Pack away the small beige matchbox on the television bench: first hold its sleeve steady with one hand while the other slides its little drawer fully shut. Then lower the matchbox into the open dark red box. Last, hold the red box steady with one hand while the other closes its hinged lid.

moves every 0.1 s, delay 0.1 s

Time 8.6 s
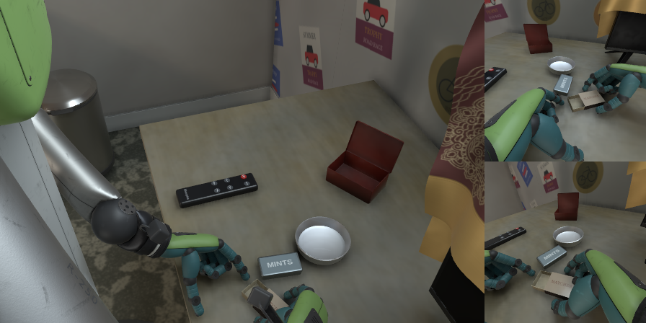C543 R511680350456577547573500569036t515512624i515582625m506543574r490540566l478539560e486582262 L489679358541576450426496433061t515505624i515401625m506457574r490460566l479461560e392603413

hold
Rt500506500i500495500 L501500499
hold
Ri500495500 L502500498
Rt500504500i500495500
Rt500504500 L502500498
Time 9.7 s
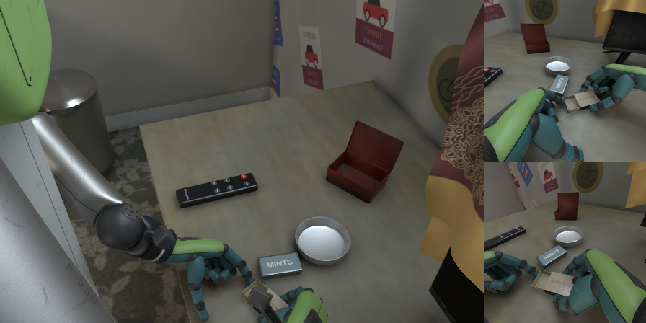C543 R511680350456577547573500569023t515520625i515573626m506543574r490540566l478539560e486582262 L491679355540577450426496433061t515505624i515401625m506457574r490460566l479461560e395603411

Rt501520495i502480495 L508500491
Rm500500497r500500497l501501497 L508500492
Rt501520495i502480495m500500497r500500497l501500497 L507500493
Rm500500497r500500497l500500498 L505500494i500501501
Rm500500497r500500497l500500498 L503500496
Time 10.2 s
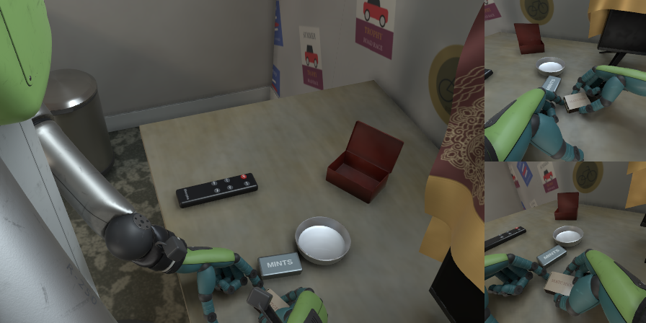C543 R511680350456577547573500569019t515523624i515571625m506544570r490540562l479540556e486582262 L496679350541577450426496433061t515505624i515401625m506457574r490460566l479461560e399604406

Rt502520495m500500497r500500497l500500498 Li500501501
R499500501
Rm500500497r500501498l500501498
Rt501515497i502485497 L499499501
Rt501505499i501495499m500500501r500500501l500500501 L493492508i501501500
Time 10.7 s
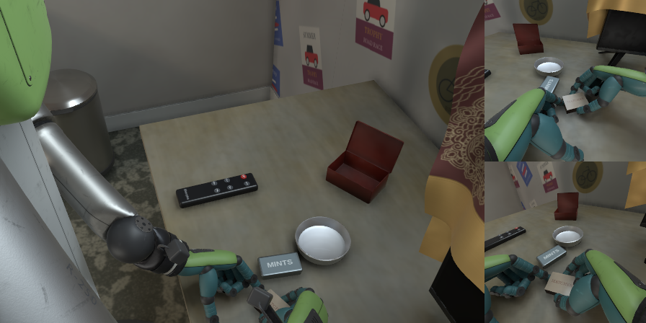C543 R511680350456577547573500568019t515523624i515571625m506544566r491540558l479540553e486582262 L497679349541577450426496433061t515505624i514401626m506457574r490460566l479461560e399604405

R500499501t500499500i500501500 L488484518
Rt500499500i500501500 L495481532499499500500
Rt500498500i500501500 L509482543499497499500
Rt500498500i500502500 L520486548500497499500
Rt500494500i500505500m500500501r500500501l500500501 L524491548500497499500i500499500
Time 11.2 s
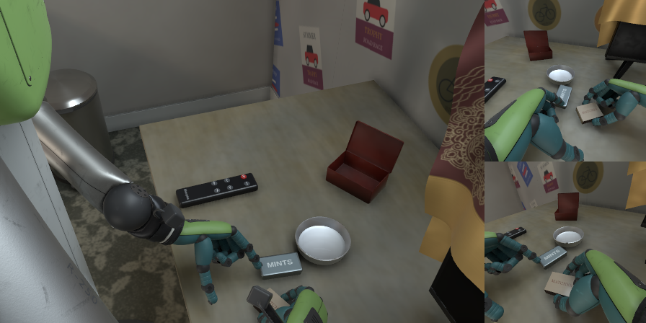C543 R511680350456577547573500569023t515520624i515574625m506544567r491540559l479540554e486582262 L495671362542576450427496432061t515505624i515402626m506457574r490460566l479461560e393603416

R499499500497500497500t500492500i500508500m500500504r500500502l500500502 L526493549499497499500
R499499501493500494500i500506500m500500506 L526494549499497499500
R498499501490500491500m500500505r500500502l500500502 L526495549500497499500
R498498502488500489500m500500503r500500502 L526496549500496499500
R497498503487500488500m500500502l500500502 L525498548499496499500
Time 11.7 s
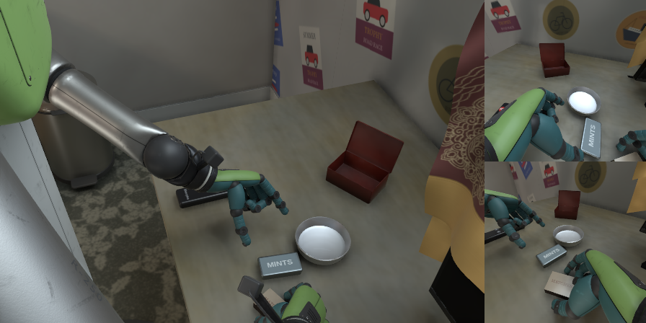C543 R511680350461582541573500568035t515512624i515581625m506543572r491540561l478540555e488580261 L508668386545575452430496428061t515505624i515401626m506457574r490460566l479461560e399602432

R497499502487499488500r500500502e526483510 L526499549499496498500
R497499502487499488500l500500502e527484515 L526500550500496498500
R498499502487500488500r499500502 L526501549500496499500
R497500502486500488500r499500502l501499502 L528502548500497499500
R497500502486500488500l501500501 L530503548500497499500
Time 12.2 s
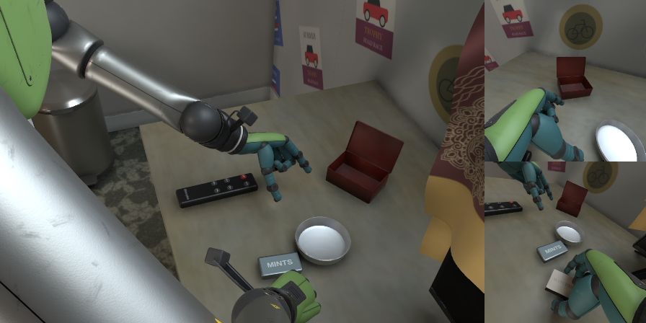C543 R510679351483597518573499569036t515512624i515582625m506543574r490540564l478540558e500572266 L524667415551573455436497423061t515505624i515401626m506457574r490460566l479461560e409599444

R497499502486500488500 L531504545499497499500
R497500502486499488500 L530504543499497499500
R498500502486499488500r500500501e506505523 L525503535500497500500
R497500502487500488500e503506522 L518502524500498500500
R497500502490500490500e501507518 L509501512
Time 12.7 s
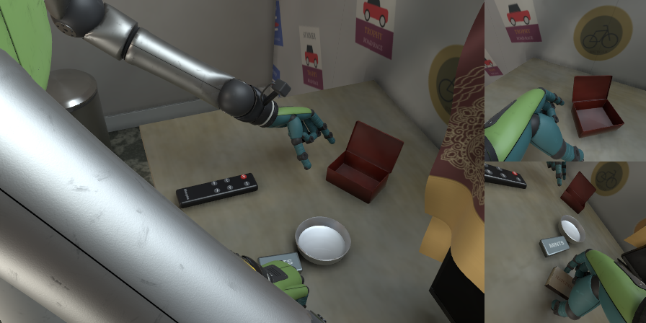C543 R510679351506600493572500569036t515512624i515582625m506543574r490540566l479539559e505572276 L540669438554572457440497420061t515505624i515401626m506457574r490460566l479461560e424596451

R498500501493500493500 L503500504500499500500
L500500500
hold
hold
hold
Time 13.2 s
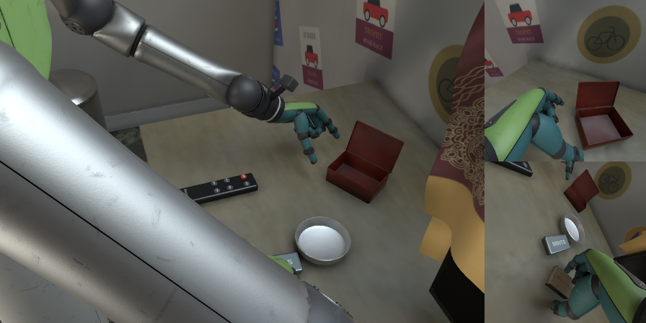C543 R510679351517597483573500569036t515512624i515582625m506543574r490540566l479540559e505574282 L542669441555572457441497419061t515505624i515401626m506457574r490460566l479461560e426595452

R501502503t500505500i500495500 L506510496
R503503505 L512519492
R502503504t500505500i500495500 L515522489
Rt500504500i500495500 L515520489
R500501500t500504500i500495500 L513514489501500500500
